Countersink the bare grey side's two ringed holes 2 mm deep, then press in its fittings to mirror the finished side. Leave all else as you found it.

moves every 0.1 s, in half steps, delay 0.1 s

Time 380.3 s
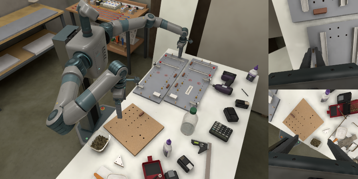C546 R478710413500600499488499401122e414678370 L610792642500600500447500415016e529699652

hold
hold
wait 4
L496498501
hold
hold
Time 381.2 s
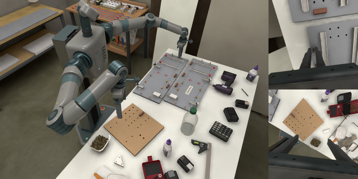C546 R478710413500600499488499401122e414678370 L610792642500600500447500415016e529699652

hold
L498484501
L498468501
L498456501
L498458499
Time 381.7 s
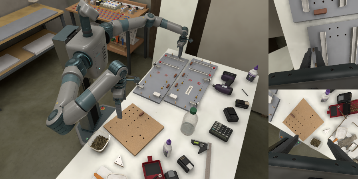C546 R478710413500600499488499401122e414678370 L610789642500600500447500415016e528698652

L498470499e501484498
Le506488492
hold
hold
hold
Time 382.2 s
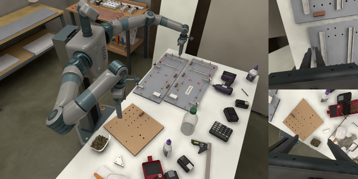C546 R478710413500600499488499401122e413678370 L610785642500600500447500415016e528695653

hold
L496498499500500500484
L498500499
L498502501
L498506501
L498510501
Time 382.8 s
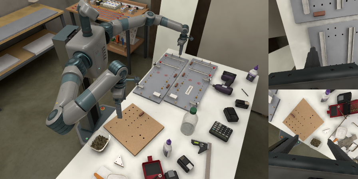C546 R478710413500600499488499401122e413678370 L610785642500600500447500415000e528695653

L496516501
L496520501
L494524502
L494534502
L495544504
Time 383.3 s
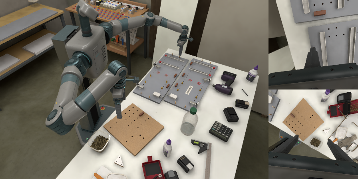C546 R477710413500600500488500401122e413678370 L610787642501600500447500415000e528696652

L495554504
L495562505
L495562505
hold
R504498505 L503506503500500500510
